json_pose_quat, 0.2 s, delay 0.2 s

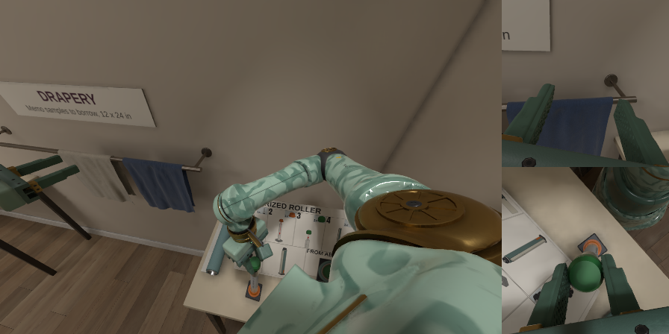R 226 -202 240, -28 -4 -96, -12 99 -1, 32. L 656 67 473, 39 -92 -9, -92 -38 -14, 60. Base. Head -42 38. Camera 84 -58 730, 58 -53 -61, -67 -74 0
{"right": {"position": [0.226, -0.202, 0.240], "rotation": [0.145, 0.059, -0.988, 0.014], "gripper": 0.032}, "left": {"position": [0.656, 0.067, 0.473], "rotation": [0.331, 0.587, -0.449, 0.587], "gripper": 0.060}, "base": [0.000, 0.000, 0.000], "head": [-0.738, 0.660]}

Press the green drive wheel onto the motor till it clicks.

{"right": {"position": [0.226, -0.202, 0.222], "rotation": [0.144, 0.060, -0.988, 0.014], "gripper": 0.022}}
